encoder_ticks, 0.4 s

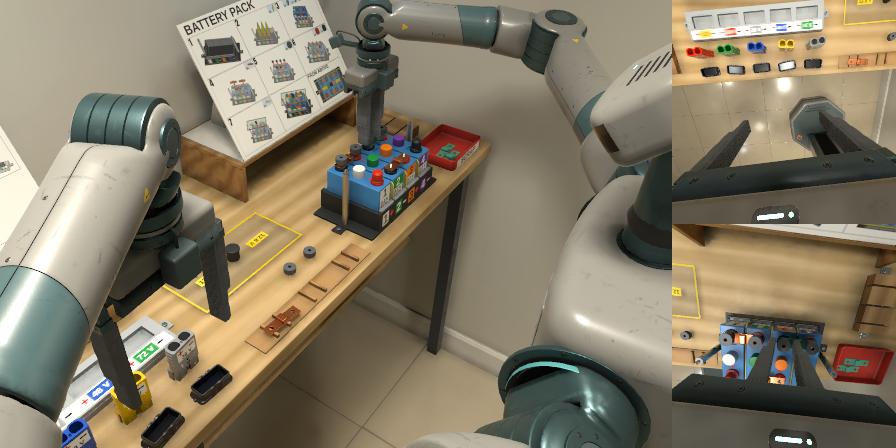R joints 104 59 -98 86 -83 94 -146, 629 -466 133, 0 0 -100, -11 -99 0, 31. L joints 124 56 -92 120 -60 103 -113, 451 287 292, 0 0 -100, 0 -100 0, 128. Torso joints 617. Base. Camera 81 565 803, 41 -67 -62, -85 -53 0
3230,2719,928,3032,1103,3115,382,31,3461,2682,998,3408,1364,3214,760,128,617,0,0,2048

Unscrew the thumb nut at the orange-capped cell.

3240,2718,914,3030,1109,3109,1043,31,3462,2681,998,3407,1365,3215,760,128,617,0,0,2048
